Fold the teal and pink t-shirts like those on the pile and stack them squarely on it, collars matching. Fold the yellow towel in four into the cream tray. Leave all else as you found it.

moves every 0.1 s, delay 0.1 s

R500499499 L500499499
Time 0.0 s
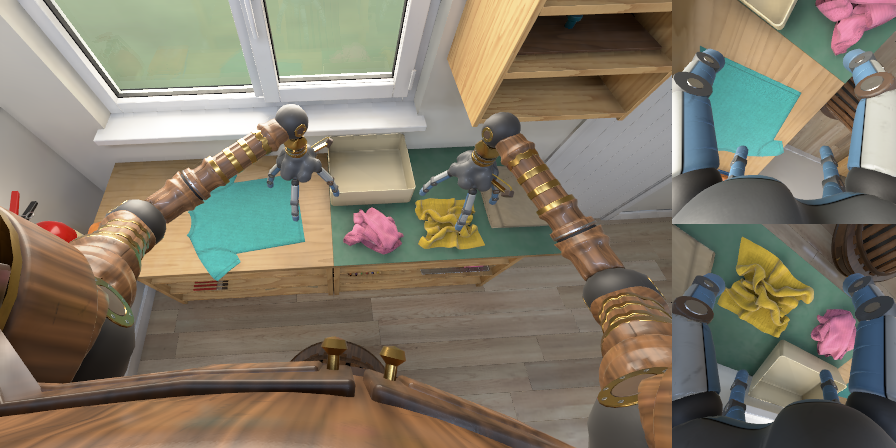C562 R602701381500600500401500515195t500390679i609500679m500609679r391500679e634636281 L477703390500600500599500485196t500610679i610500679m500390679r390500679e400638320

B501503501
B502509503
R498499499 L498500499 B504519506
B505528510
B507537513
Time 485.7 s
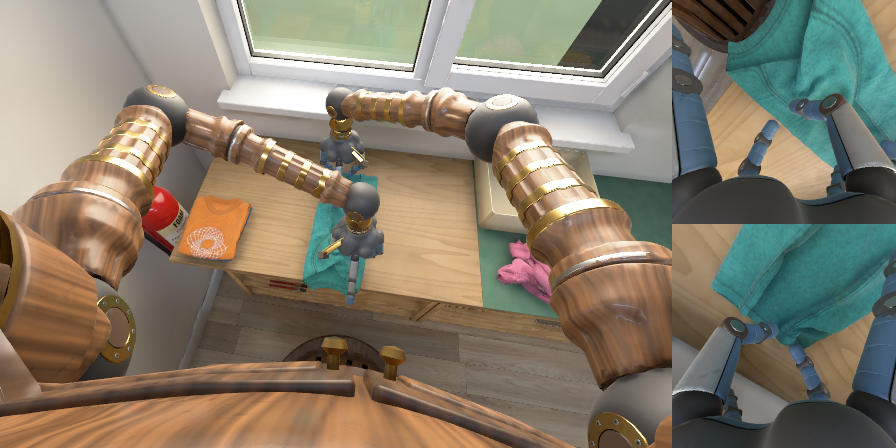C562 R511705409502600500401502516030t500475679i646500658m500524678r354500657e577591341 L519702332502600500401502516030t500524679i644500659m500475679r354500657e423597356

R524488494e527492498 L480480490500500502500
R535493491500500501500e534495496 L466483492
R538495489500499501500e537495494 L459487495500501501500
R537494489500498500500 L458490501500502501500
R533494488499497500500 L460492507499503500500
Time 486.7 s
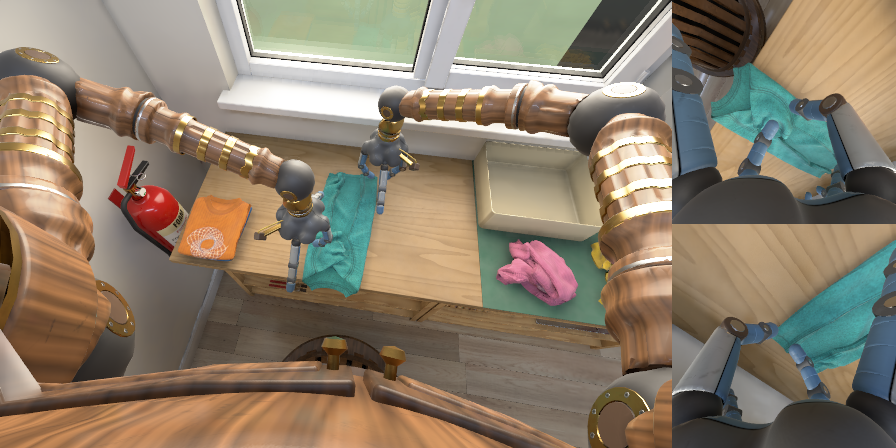C562 R541697398500600500400499506030t500475679i646500658m500524678r354500657e610582334 L482691339500600500403500525030t500524679i644500659m500475679r354500657e390577347

R521492486499495500500 L476497525500505500500
R519493487500494500500 L480497526500506500500
R518493489500493500500 L483497529500507500500
R517493489499493500500 L485497533501506500500
R516493489499494500500 L488497537501506501500
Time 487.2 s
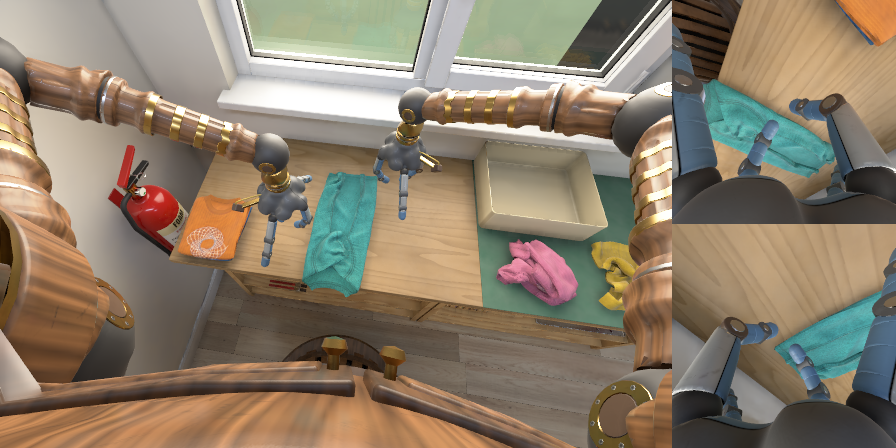C562 R553693391499600500400499493030t500475679i646500658m500524678r354500657e624577328 L469689356501600500407501537030t500524679i644500659m500475679r354500657e380565342

R514494490500494500500 L490498539500507501500e506490505
R512495491500494500500e506494497 L493498538500506500500e507493507
R509496492500494500500 L497498535501505500500e508497506
R507496494500496500500 L498499528501504500500e509502506
R505497495499497500500 L500499520501503500500e507502505
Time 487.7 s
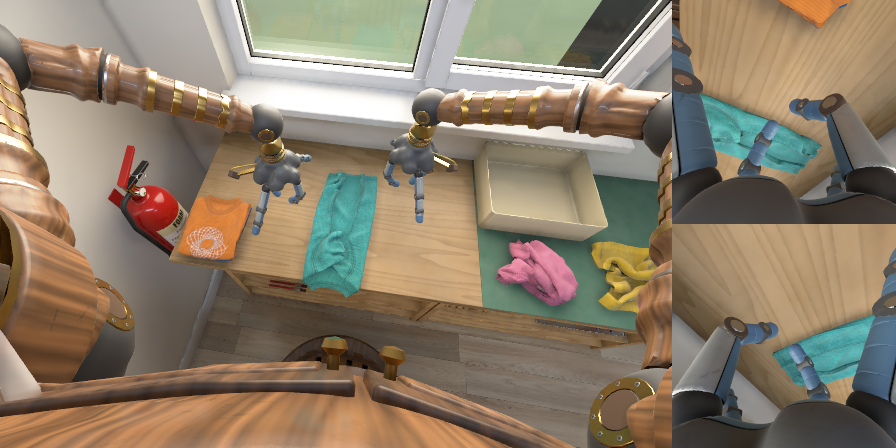C562 R558690387499600500402499482030t500475679i646500658m500524678r354500657e630573325 L465689376500600500412500548030t500524679i644500659m500475679r354500657e383562344

R503497497 L501498511
hold
hold
hold
hold
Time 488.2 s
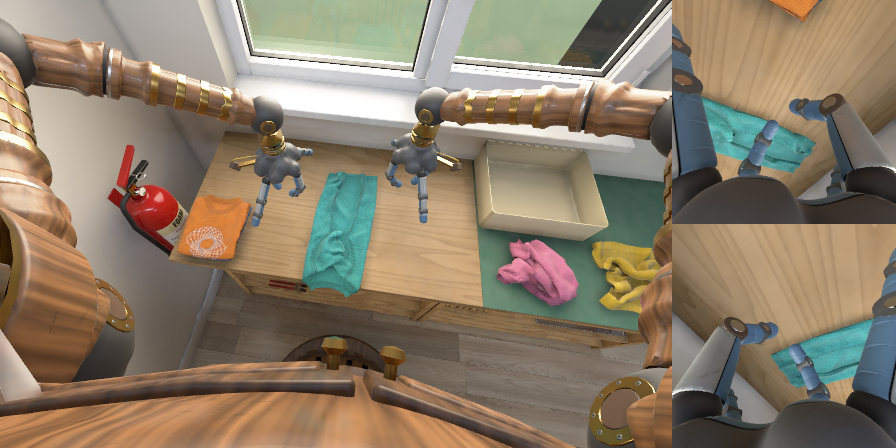C562 R559689387499600499402499481030t500475679i646500658m500524678r354500657e630573325 L465688379500600500413500549030t500524679i644500659m500475679r354500657e384561345

hold
hold
L501499498
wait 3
Lt500506502i501500499m500495502r502500502
Lt500528507i491500506m500473507r511500509
Lt500549507i480500513m500443506r524500516
Lt500562502i472500516m500434501r531500518
